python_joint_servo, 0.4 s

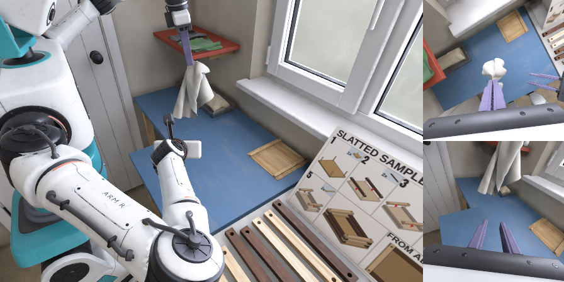R joints 79 68 -105 140 -153 29 47, 400 -71 931, 50 67 -55, 82 -57 4, 35. L joints 118 21 -90 79 -73 100 40, 506 89 1142, 15 1 -99, -33 -94 -6, 2. Torso joints 353. Base. Camera 147 -648 1452, 40 66 -63, 85 -52 -1
right.servo_j([1.375, 1.185, -1.832, 2.450, -2.669, 0.506, 0.812])
right.gripper.move(0.035)
left.servo_j([2.058, 0.361, -1.574, 1.375, -1.282, 1.752, 0.699])
left.gripper.move(0.002)
torso.move(0.353)
base.move(0.000, 0.000, 0.000)

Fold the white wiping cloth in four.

right.servo_j([1.064, 1.121, -1.567, 2.455, -2.856, 0.575, 0.931])
left.servo_j([2.061, 0.362, -1.578, 1.369, -1.273, 1.750, 0.776])
left.gripper.move(0.000)
torso.move(0.352)
